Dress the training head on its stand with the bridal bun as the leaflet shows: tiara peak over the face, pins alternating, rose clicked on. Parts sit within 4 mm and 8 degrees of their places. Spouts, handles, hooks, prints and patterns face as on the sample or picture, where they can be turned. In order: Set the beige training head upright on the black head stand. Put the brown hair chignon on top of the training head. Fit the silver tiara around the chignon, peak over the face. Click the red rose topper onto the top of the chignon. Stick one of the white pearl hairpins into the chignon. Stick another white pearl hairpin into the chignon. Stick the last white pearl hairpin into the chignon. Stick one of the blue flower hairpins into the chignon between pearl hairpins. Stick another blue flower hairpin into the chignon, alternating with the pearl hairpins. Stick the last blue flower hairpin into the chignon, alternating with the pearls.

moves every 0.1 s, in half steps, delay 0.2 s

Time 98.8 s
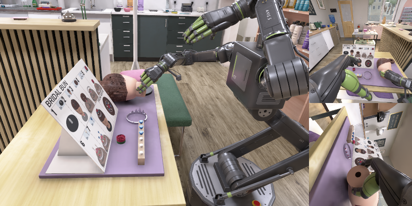C528 R487613498429570490485471406065t516509624i525590626m506588625r490543555l478542550e555598594 L540536449467580550590511543096t515512623i521394624m504394625r487393622l472396602e581545374

R510518502504500515500
R508516501504500515500
R509516498504500515500
R507514496504502512500
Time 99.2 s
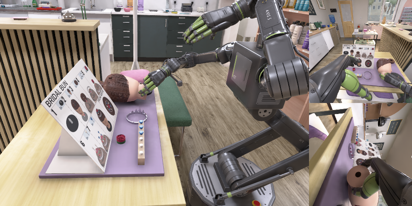C528 R489616499422562490490472404065t516509624i525590626m506588625r490543555l478542550e558603595 L540536449467580550590511543096t515512623i521394624m504394625r487393622l472396602e581545374

R505508496505504509500
R503504497
R502500499500502503500
hold
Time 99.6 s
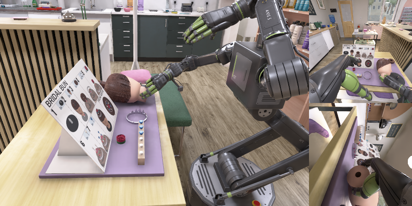C528 R490619498417555493492475404065t516509624i525590626m506588625r490543555l478542550e560607594 L540536449467580550590511543096t515512623i521394624m504394625r487393622l472396602e581545374

R503498500
hold
hold
hold
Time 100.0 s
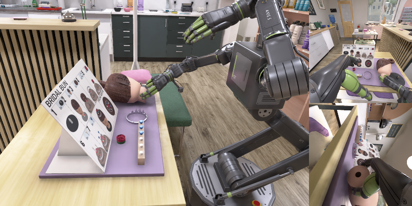C528 R490620498416554493492475404065t516509624i525590626m506588625r490543555l478542550e560608594 L540536449467580550590511543096t515512623i521394624m504394625r487393622l472396602e581545374

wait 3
R501498502t502522497i498488500m500488498
R501500502t500499500i500499500m500499500
Rt500498500i500502500m500502500
R501500502t500496500i500504500m500504500
R501500502t501487499i500511500m500510500r500499502l500499501
R501500502499500498500t500484499i499510500m500514500r500496504l501498505
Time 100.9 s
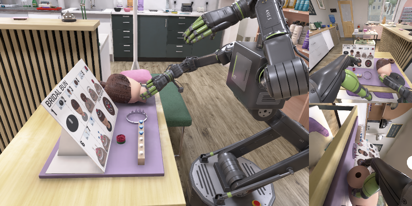C528 R490620498416554493492475404070t515506624i525591625m507590625r490543555l478542550e560609593 L540536449467580550590511543096t515512623i521394624m504394625r487393622l472396602e581545374

Rt500490500m500509500r500499505l500499504
Rt499498501i499498500m500501500r500499503l501498504
Rt500503501m500496500r500500506l501499504
Ri500497500l501499504
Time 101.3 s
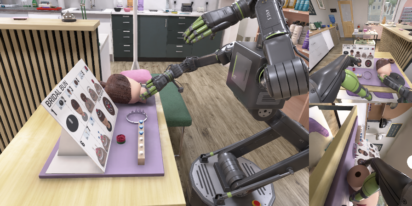C528 R490620498417555493491475404096t515491624i524602625m507602625r490541560l478540554e561609594 L540536449467580550590511543096t515512623i521394624m504394625r487393622l472396602e581545374

Rt500502500l500500504
Rr500500502l500500502
hold
hold
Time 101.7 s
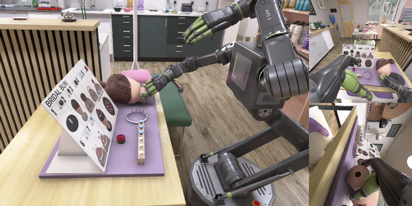C528 R490620498417555493491475404088t515495625i524598626m507598626r490540565l478539559e561609594 L540536449467580550590511543096t515512623i521394624m504394625r487393622l472396602e581545374

R503492500502500499500
R503486500502502496500
R503476503501504492500
R501466504501506489500
R499454506500508484500
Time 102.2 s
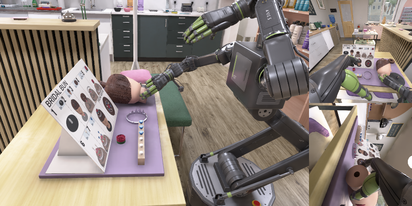C528 R490619498417556494490475404088t515495624i524598626m507598626r490540566l478539560e560608593 L540536449467580550590511543096t515512623i521394624m504394625r487393622l472396602e581545374

R501446504500510482500
R499442506502510480500
R497442505501510479500
R494442505499510477500
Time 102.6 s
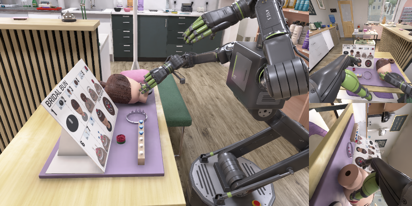C528 R490611499424565499482478404088t515495624i524598626m507598626r490540566l478539560e555601592 L540536449467580550590511543096t515512623i521394624m504394625r487393622l472396602e581545374

R490442503499508477500e471448480
R484442503499506477500e472448479
R479446499501506476500e472450472
R473454499501502476500
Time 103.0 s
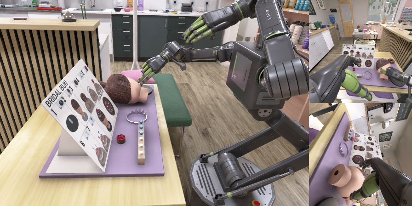C528 R489599500436576504472482406088t515495624i524598626m507598626r490540566l478539560e548591589 L540536449467580550590511543096t515512623i521394624m504394625r487393622l472396602e581544374

R469462497501498476500
R466474497502494477500
R466484497501490479500
R472490500501488479500
